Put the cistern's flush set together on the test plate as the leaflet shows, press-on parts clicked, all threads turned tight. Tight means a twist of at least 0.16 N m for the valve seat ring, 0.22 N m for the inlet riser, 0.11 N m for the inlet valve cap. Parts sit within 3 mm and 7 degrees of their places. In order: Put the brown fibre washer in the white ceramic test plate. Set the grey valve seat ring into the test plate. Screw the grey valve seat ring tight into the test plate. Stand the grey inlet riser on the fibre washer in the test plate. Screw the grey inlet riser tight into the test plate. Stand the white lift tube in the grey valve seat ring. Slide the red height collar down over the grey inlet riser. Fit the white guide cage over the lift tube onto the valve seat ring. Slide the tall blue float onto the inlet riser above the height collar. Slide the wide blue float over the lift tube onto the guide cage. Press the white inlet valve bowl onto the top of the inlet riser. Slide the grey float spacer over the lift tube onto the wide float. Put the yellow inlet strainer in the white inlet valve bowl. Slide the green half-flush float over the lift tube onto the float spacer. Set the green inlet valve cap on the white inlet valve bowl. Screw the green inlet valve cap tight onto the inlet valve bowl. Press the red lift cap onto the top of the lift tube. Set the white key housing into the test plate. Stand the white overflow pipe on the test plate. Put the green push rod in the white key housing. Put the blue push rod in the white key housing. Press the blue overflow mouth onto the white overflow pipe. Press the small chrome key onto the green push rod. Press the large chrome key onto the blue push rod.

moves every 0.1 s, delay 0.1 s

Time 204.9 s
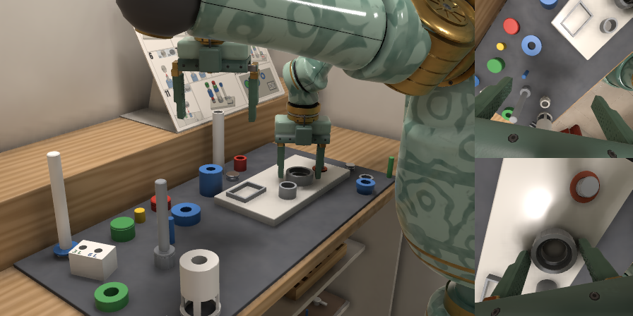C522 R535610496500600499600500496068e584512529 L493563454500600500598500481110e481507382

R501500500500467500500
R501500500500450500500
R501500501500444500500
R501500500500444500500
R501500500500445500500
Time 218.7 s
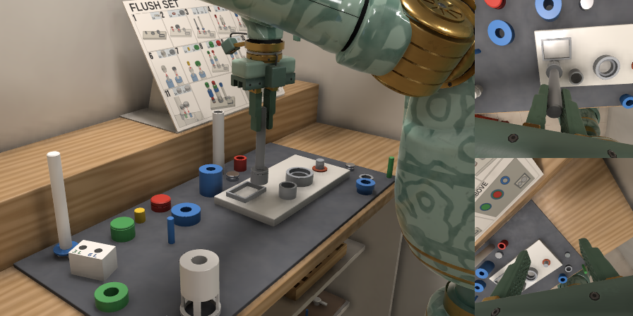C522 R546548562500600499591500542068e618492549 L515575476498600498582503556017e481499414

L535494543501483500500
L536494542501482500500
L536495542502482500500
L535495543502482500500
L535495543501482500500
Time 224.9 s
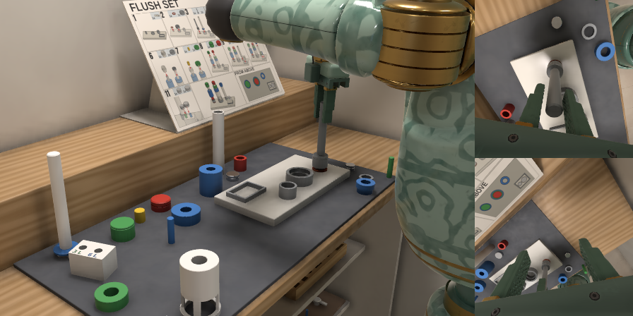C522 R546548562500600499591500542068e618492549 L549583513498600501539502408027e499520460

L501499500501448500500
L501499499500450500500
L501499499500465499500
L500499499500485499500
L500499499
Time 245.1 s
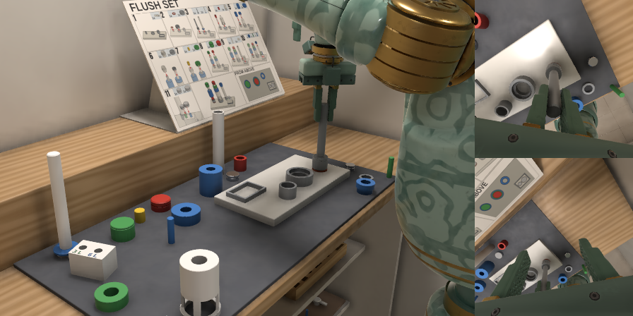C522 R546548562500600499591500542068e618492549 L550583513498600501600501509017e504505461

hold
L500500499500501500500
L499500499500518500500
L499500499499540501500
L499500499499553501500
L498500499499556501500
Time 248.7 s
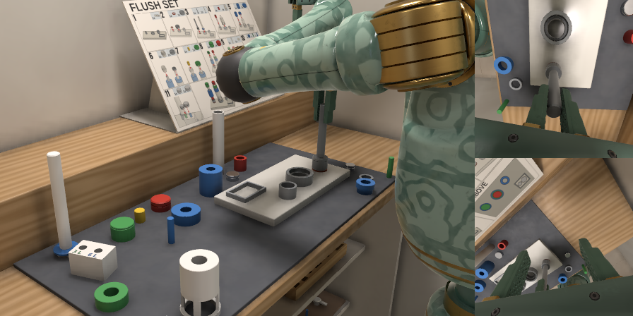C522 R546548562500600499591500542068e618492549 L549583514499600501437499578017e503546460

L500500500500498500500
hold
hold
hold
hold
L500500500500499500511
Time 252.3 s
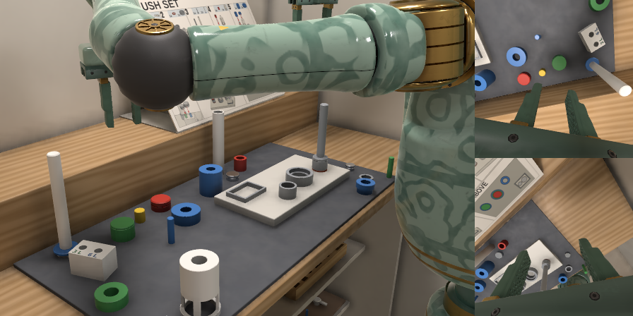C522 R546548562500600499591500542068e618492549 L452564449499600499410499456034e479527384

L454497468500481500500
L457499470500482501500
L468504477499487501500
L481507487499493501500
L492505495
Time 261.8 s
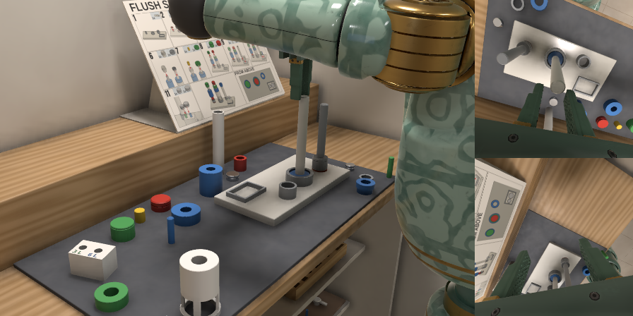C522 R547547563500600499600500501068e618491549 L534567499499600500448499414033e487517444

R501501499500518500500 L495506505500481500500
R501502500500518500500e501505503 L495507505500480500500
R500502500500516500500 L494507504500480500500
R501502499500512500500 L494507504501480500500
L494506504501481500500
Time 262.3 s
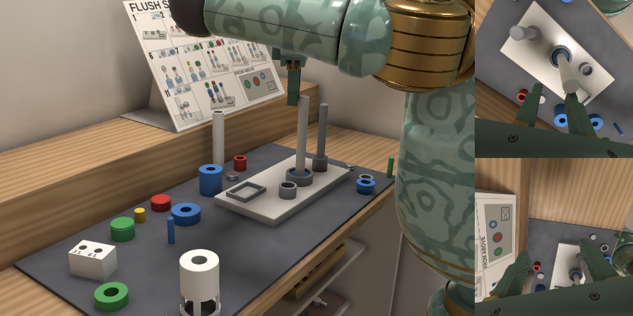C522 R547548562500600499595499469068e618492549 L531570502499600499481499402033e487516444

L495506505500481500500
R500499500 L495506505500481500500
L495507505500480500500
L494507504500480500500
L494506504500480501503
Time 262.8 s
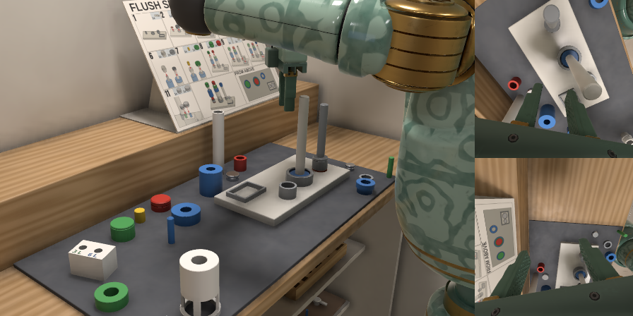C522 R547548563500600499593499464068e618492549 L528574504500600500517500401033e487516444

L494506505500481501500
L495507505500481500500
L495507505500481500500
L495507504500480500500
L495506504500480500500
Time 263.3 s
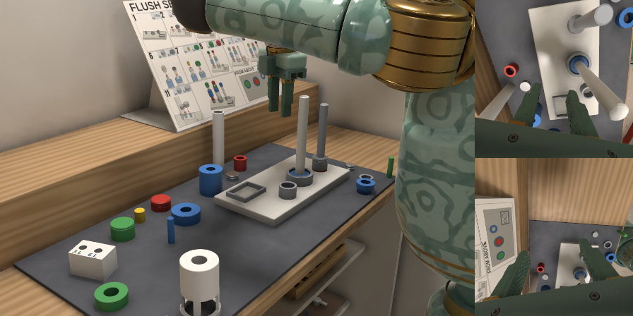C522 R547548562500600499593499464068e618492549 L525578507500600499550499413036e488515445

L494506504500480500500
L494506505501481500500
L494507505501481500500
L495507504500481500500
L495506504500480501503
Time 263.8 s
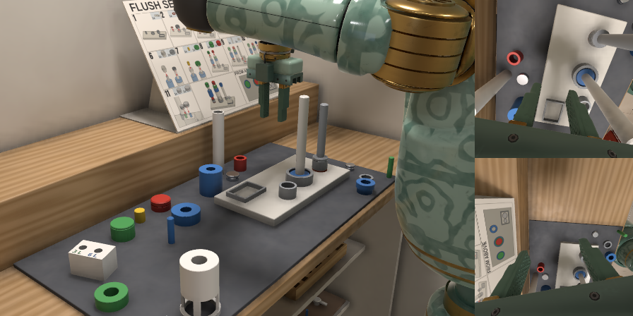C522 R547548562500600499593499464068e618492549 L522582510500600500577500437036e488515446

L495506505500480501500
L494506505500481500500
L494507505500481500500
L495507504500481500500
L495506504500480500500
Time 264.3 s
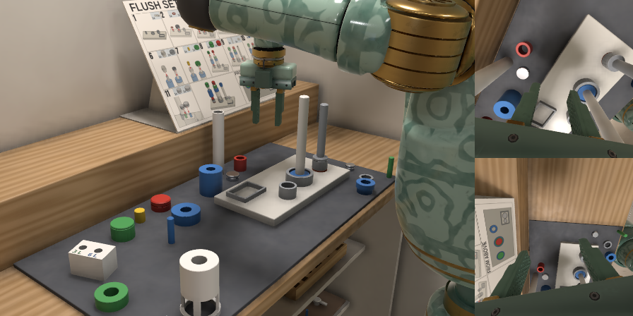C522 R547548562500600499593499464068e618492549 L519585512500600499595500468039e489515448

L494506504500480500500
L494506505501481500500
L495507505501481500500
L495507505500480500500
L495506505500480500500
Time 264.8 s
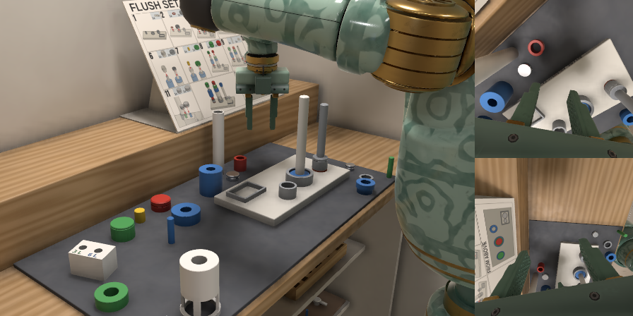C522 R547548562500600499593499464068e618492549 L516589515500600500600500502039e490515449

L494506504500481501500
L494506504500481501503
L495506505500481500500
L495507505500481500500
L494507504501480500500
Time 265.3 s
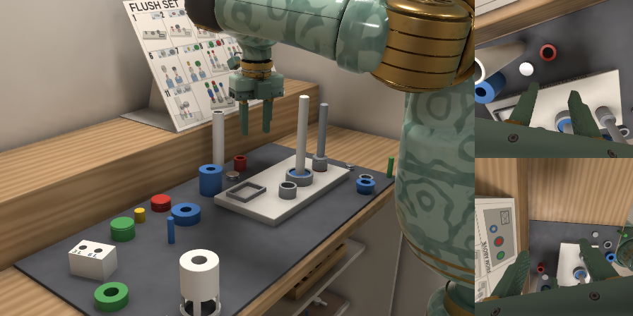C522 R547548562500600499593499464068e618492549 L513593518500600499593501537042e492516452

L494506504501480500500
L494506504500481500500
L495506505500481500500
L495507505500480501500
L494507504500480501500
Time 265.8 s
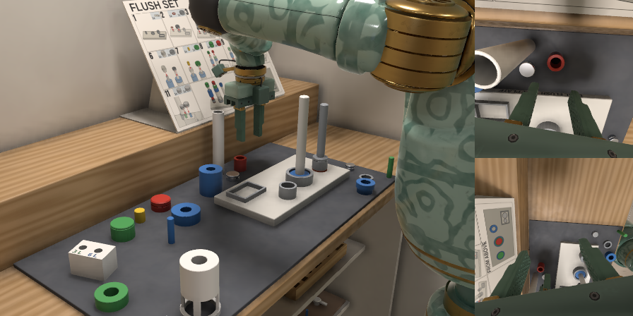C522 R547548562500600499593499464068e618492549 L510596520500600499574500567042e494517454

L495507504500481500500
L495506505500481500500
L494507505500480500500
L494507504501480500503
L495507504501481500500
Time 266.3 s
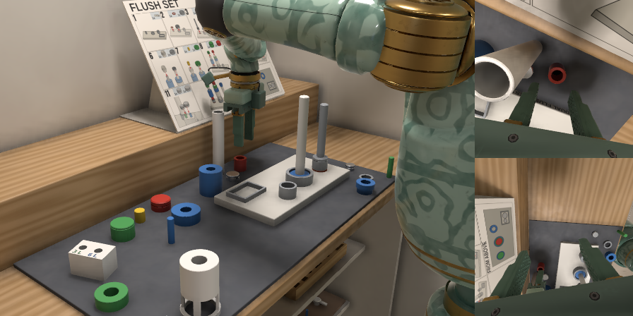C522 R547548562500600499593499464068e618492549 L507600523500600499545501589042e496519457

L496508503500484501500
L498510502500490501500
L500509501500496500500
L500505500
hold
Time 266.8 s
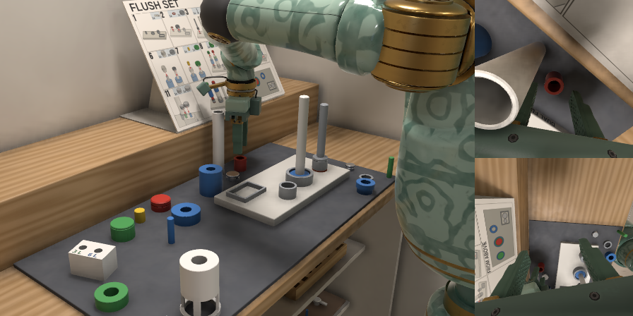C522 R547549562500600499593499464068e618492549 L505605524500600499523501597045e497521458

hold
hold
hold
L501504499
L501509500501499500500
L501514500
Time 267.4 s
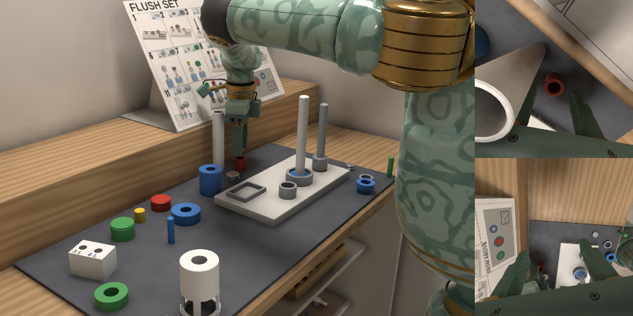C522 R547548562500600499593499464068e618492549 L506607524500600499523501597045e497522459

L501515500
L501512499
L500507499
hold
L500500500
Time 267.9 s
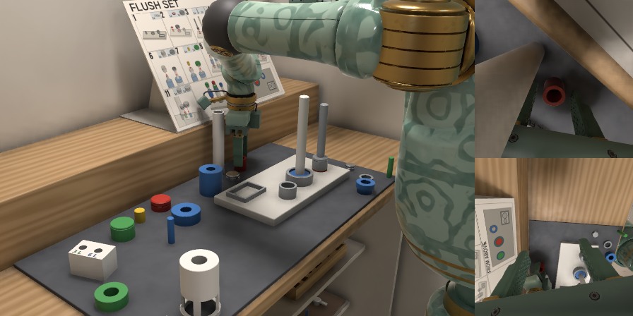C522 R547548562500600499593499464068e618492549 L506613524500600500523500597045e498526459

L500500500500500500460
L500500500500500500460
L500499500500500500464
hold
L501498499
L503491499500501500500
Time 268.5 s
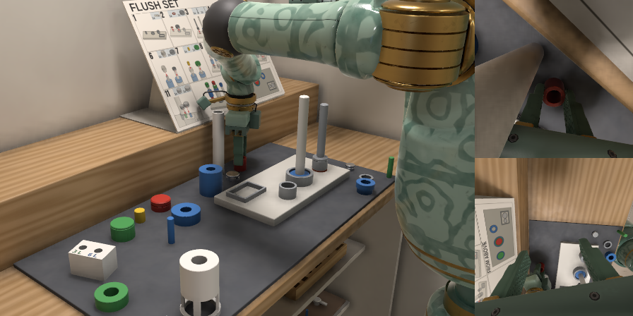C522 R547548562500600499593499464068e618492549 L506613525500600499523501597027e498526459

L506483498500502500500
L512476497500504500500e498479498
L518473495500506500500
L526466494499508500500
L531460493499509500500
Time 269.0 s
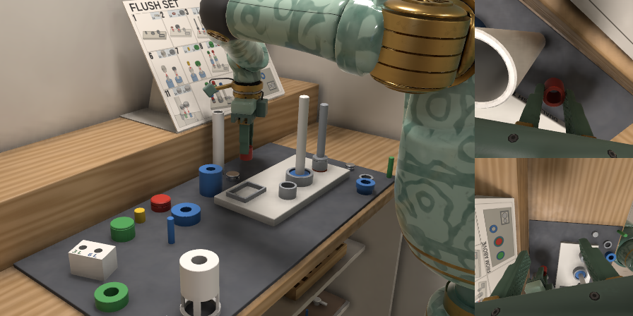C522 R547549562500600499593499464068e618492549 L510604523500600500528500596027e497519458

L534457492499510500500
L535457491500510499500
L536457491500510499500
L536457491499510500500
L536458491499510500500
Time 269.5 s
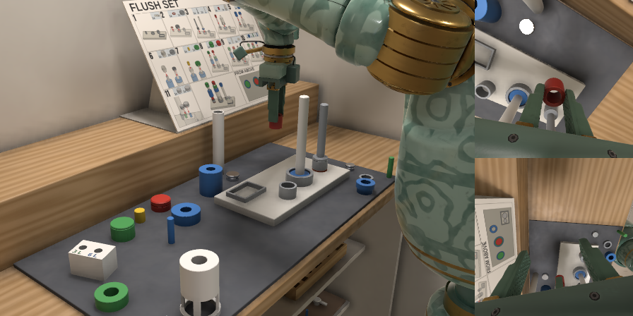C522 R547549562500600499593499464068e618492549 L527583519499600500544500590027e499503456

L537458492499511499500
L539460491499511499500
L538466491499510500500
L529485493500507500500
L516504496500504500500
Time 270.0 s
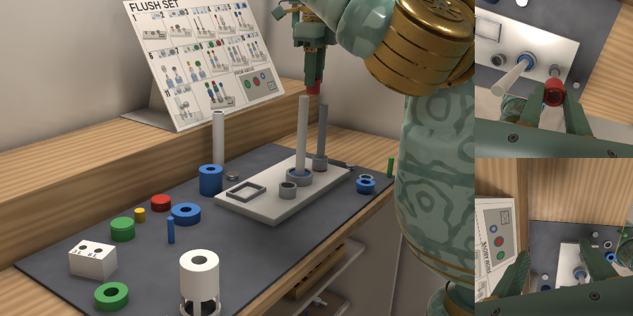C522 R547548562501600499593499464068e618492549 L545563514498600500560501580027e506489456

L506510498
hold
hold
hold
hold
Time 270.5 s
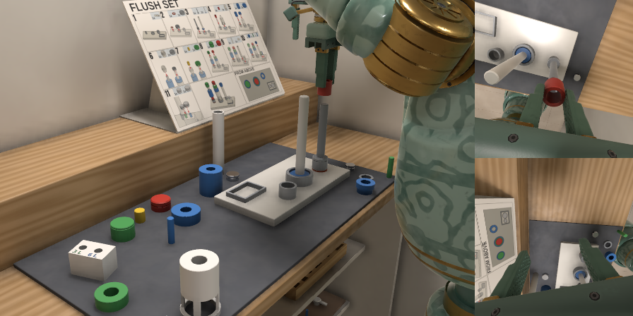C522 R547549562500600499593499464068e618492549 L549564513499600499563501578027e507490457

L500505499500500500508
L501510498499500499500
L502512498
L501510499500500500500
L501508500
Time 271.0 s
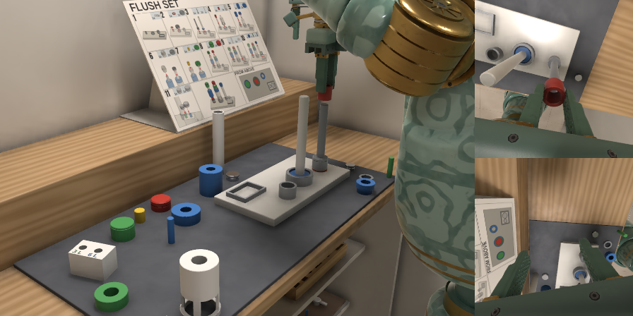C522 R547548562500600499593499464068e618492549 L549567513499600499563502578027e507492458

L500507500
L500508500
L500509499
L501512499499500498500
L501515499497500495500
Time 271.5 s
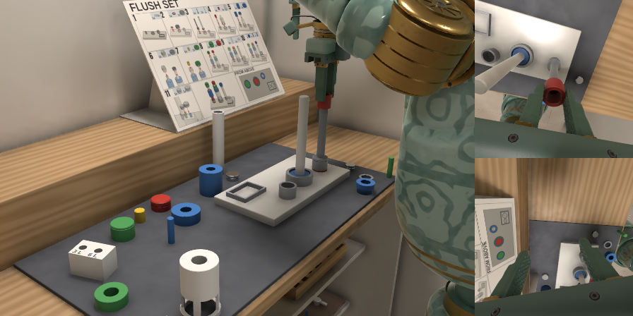C522 R547548562500600499593499464068e618492549 L549572513499600499563501578027e506494459

L500517500494500492500
L500518499492500490500
L501519499492500489500
L501519499492500489508
L501519499492500489500
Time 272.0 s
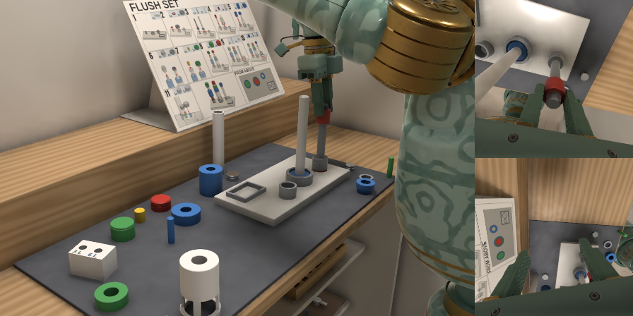C522 R547548562500600499593499464068e618492549 L550581513513598488563501578028e504505461

L501518499492500489500
L501519500492500489500
L501519500492500490500
L500519499494500493500e502529504
L500518499
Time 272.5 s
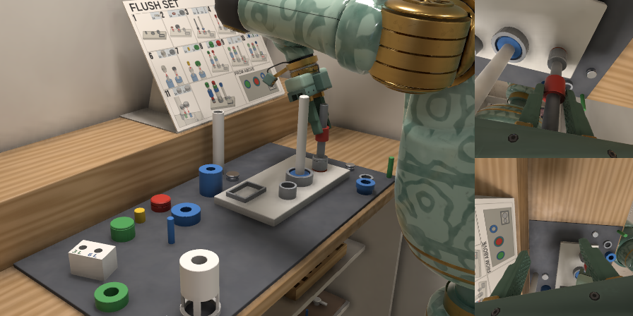C522 R547548562500600499593499464068e618492549 L550591513532591473563501578028e503519464

L500516499500500499500
L501514499
L500510500
L500506500
hold
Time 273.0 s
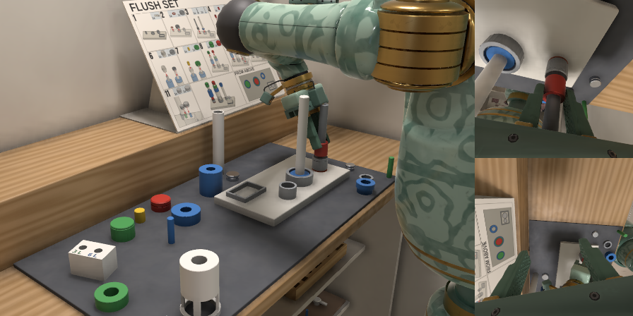C522 R547549562500600499593499464068e618492549 L550599513536589471563500578028e504527464

hold
hold
L500500500
L500500499500500500513
hold
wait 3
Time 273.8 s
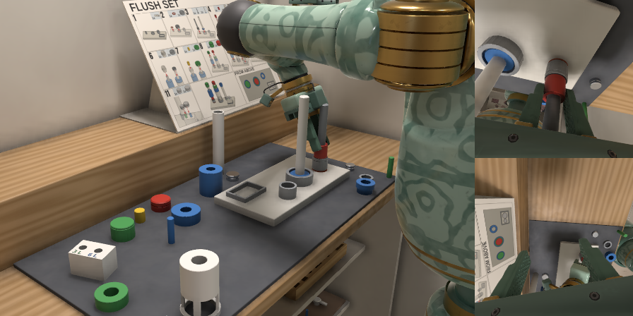C522 R547548562500600499593499464068e618492549 L550599512535589471563500578030e504528464

hold
L501499500
R501496499500499500500
R500493499500497500500
R500493500500491500500
R500496500500485500500 L500498500
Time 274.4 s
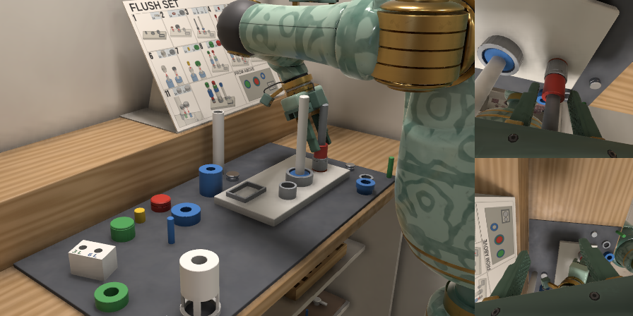C522 R547547562500600499595499467068e618492549 L550599513535589471563500578041e504528464

R501499500500482500500 L500489500
R501500500500481500500 L500477500
R501501499500481500500 L501461499e496481497
R500502499500481500500 L501448499e496478497
R500502499500482500500 L500442500e498473497
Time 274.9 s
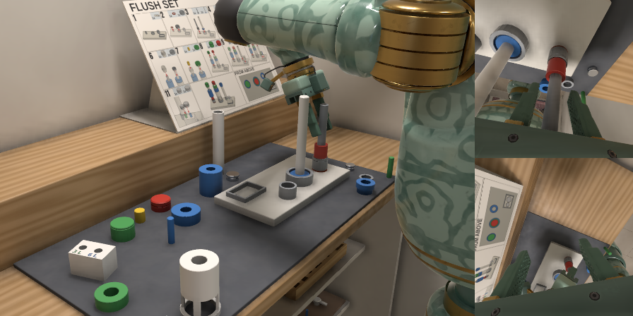C522 R547547563500600499600500500068e618494550 L550587513535589471563500578041e503523464

R500502499500482500500 L500442498500500500503e497474494
R500501499500482500500 L496445491500500501500e493474488
R501502499500482500500 L490450481502500503504e487471480
R500502499500483500500 L483466467502500504500e478474467
R500502499501486500500 L478482455502500504500e471484458
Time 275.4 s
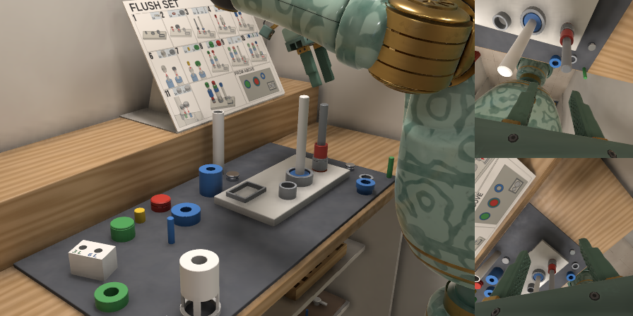C522 R547548562500600499595500532068e618497551 L547560508532591474563500578045e499508458

R500500499501491500500 L475496449502500504500
R501500499500497500500 L474505447502501504505
L474511447502501504500
L474513449502500504500
L472513449502500504500
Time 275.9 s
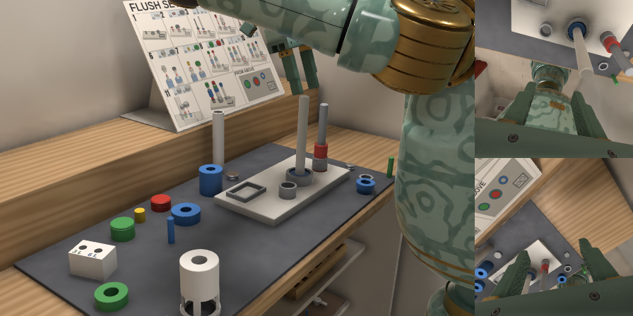C522 R547548562500600499591500542068e619499552 L533561482525595479563500578050e484505433

L470513450502500504504
L468514451502500504500
L467514453502500505500
L465513454502500505500
L464513454502501505505
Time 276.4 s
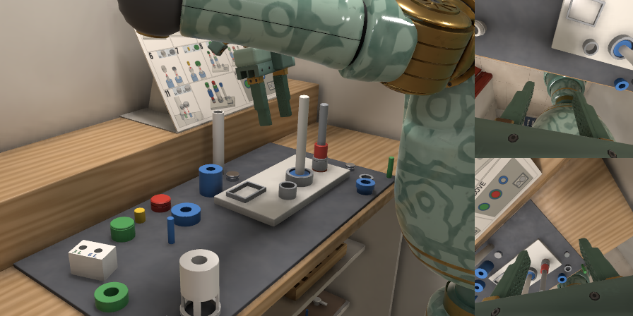C522 R547548562500600499591500542068e619499552 L517567458518597485563501578054e477510403

L464513454503501504500
L465513453503500504500
L467512452502500505500
L469512451502500505504
L472512449502500505500
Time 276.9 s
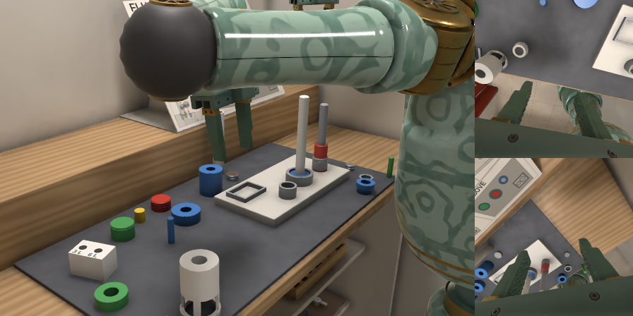C522 R547548562500600499591500542068e619499552 L498573435510599491563501578063e484520370

L474512448502500505500
L478513447502500505500
R500500500 L482515446503500505505
L493520449503500505500e555521461
L504525454502500504500e555526469
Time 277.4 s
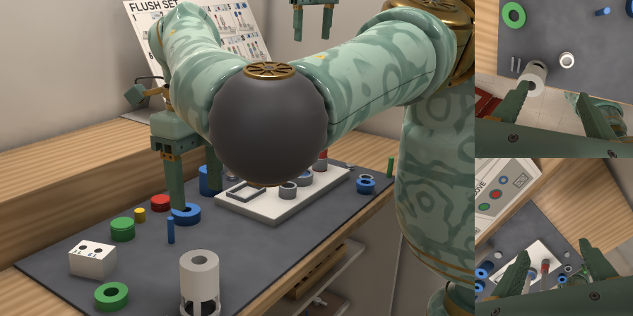C522 R547548562500600499591500542068e618499552 L486580409503600497563501578068e506529344

L507527469501501503500
L504525485501501502500
L501515496500500501500
hold
hold
